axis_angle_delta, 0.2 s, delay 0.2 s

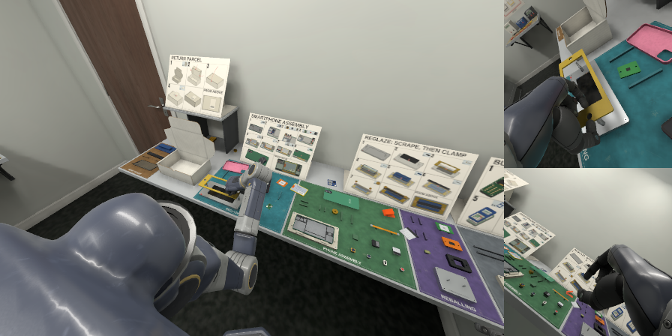R 430 -283 174, 64 51 -57, 45 35 82, 9, tips 15 30 125, 16 63 125, 6 44 74, -10 40 66, -21 39 60. L 458 445 70, 11 8 -99, 27 -96 -5, 13, tips 18 -27 107, 18 -65 108, 7 -45 63, -10 -43 56, -22 -42 51. Base. Head 40 40. Camera 98 55 663, 58 49 -64, 64 -77 0

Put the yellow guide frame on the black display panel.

right position: 0.0 0.0 0.0; gripper: 0.8; thumb: 0.0 0.0 0.0; index: 0.0 0.0 0.0; middle: 0.0 0.0 0.0; ring: 0.0 0.0 0.0; little: 0.1 0.0 -0.1
left position: 0.2 0.2 -1.5; rotation: -0.95 -0.15 -0.27 2.5; gripper: 0.0; thumb: 0.0 -0.5 -0.2; index: 0.1 0.9 -0.5; middle: 0.0 0.1 0.0; ring: 0.0 0.0 0.0; little: 0.1 0.1 0.1
base: 0.0 0.0 0.0
